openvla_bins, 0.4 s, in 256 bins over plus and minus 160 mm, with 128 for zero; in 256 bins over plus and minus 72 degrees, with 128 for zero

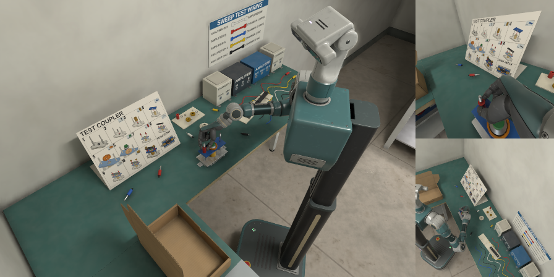R -16 42 1357, -20 98 9, -96 -21 20, 6, tips 15 31 124, 16 59 125, 7 45 63, -10 42 56, -22 42 51. Base. Camera 1113, 0 -69 -72

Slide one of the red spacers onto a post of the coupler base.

128 128 128 128 128 128 24 128 121 129 128 133 129 128 128 128 128 128 128 128 128 128 128 128 128
